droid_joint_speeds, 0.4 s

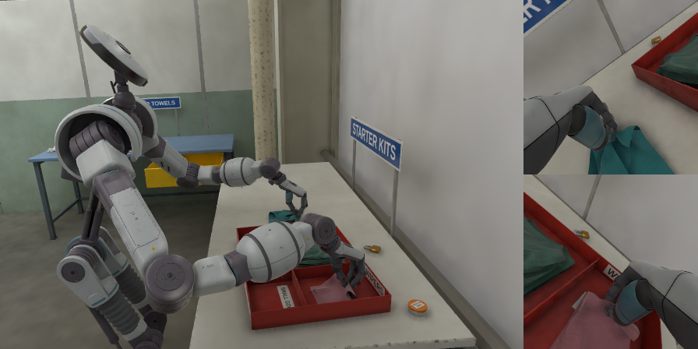R joints 50 44 -33 92 42 -61 16, 780 -333 842, 0 0 -100, 98 18 0, 0, tips 22 51 152, 31 70 155, 6 68 154. L joints 45 40 -30 99 34 -66 22, 748 278 835, 0 -1 -100, -99 14 0, 0, tips 21 -54 151, 30 -70 155, 6 -66 153. Torso joints 509. Base. Camera 400 -1340 1539, 11 95 -29, 99 -13 -4

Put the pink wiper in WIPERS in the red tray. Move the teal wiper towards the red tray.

[0.01, -0.04, -0.01, -0.07, -0.01, 0.04, -0.03, 1.00, 0.000, 0.000, 0.000, 0.000, 0.000, 0.000, 0.000, 0.000, 0.000, 0.02, -0.03, -0.01, -0.05, -0.01, 0.03, -0.02, 1.00, 0.000, 0.000, 0.000, 0.000, 0.000, 0.000, 0.000, 0.000, 0.000, 0.000, 0.000, 0.000, 0.000]
